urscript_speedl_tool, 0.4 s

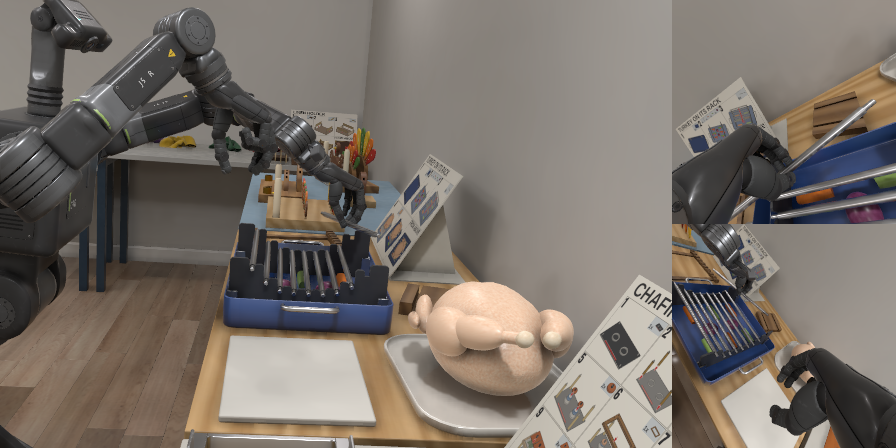R -140 167 1156, 0 100 0, 88 0 48, 32, tips 15 23 124, 23 71 125, 7 70 126, -10 40 66, -21 39 60. L 54 332 1567, 14 99 1, -94 13 -30, 7, tips 16 -36 125, 21 -58 126, 4 -57 126, -13 -56 122, -28 -53 109. Base. Camera 1349, 2 21 98, 100 -8 0

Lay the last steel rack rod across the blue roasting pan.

speedl(in_tool([0.000, 0.000, 0.000, 0.00, 0.00, 0.00]), a=5) # right
rq_move(169) # right
set_thumb([0.000, 0.000, 0.000]) # right
set_index([0.000, 0.000, 0.000]) # right
set_middle([0.000, 0.000, 0.000]) # right
set_ring([0.000, 0.000, 0.000]) # right
set_little([0.000, 0.000, 0.000]) # right
speedl(in_tool([0.125, -0.008, 0.019, 0.14, -0.04, 0.59]), a=5) # left
rq_move(255) # left
set_thumb([0.000, 0.000, 0.000]) # left
set_index([0.000, 0.000, 0.000]) # left
set_middle([0.000, 0.000, 0.000]) # left
set_ring([0.000, 0.000, 0.000]) # left
set_little([0.000, 0.000, 0.000]) # left
set_base([0.000, 0.000, 0.000])
